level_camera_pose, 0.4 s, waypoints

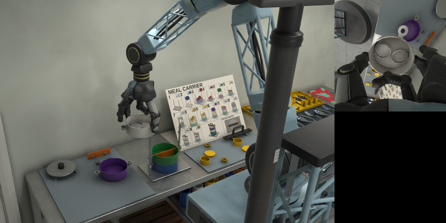R -84 690 1281, -1 100 -1, -77 0 64, 115, tips 0 -69 179, 30 85 178, 0 70 177, -30 -25 119. Base. Camera 972, 1 45 89, 100 -2 0
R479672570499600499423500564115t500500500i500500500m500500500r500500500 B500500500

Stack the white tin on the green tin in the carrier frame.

R499671597500600499423500564100t500505501m500492501
